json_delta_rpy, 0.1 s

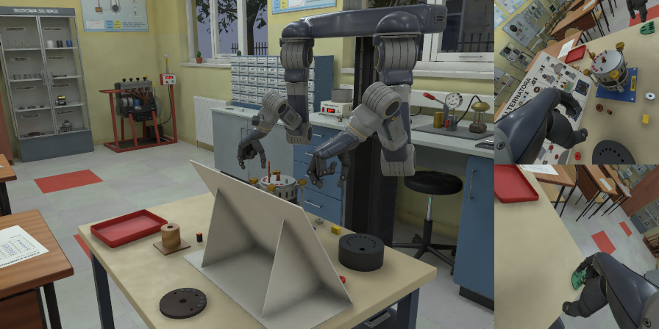R 323 -170 954, -8 13 -99, 44 -89 -15, 44, tips 15 6 125, 15 87 126, 6 44 74, -10 40 66, -22 39 60. L 404 271 1022, 0 1 -100, -70 71 1, 34, tips 16 -22 124, 24 -71 126, 6 -71 125, -10 -40 66, -21 -39 60. Base. Camera 1138 953 1360, -55 -79 -28, -81 58 -3

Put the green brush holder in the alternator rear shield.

{"right": {"position": {"x": -6.2, "y": -17.7, "z": -7.3}, "rotation": {"roll": -1.9, "pitch": 1.0, "yaw": -4.1}}}
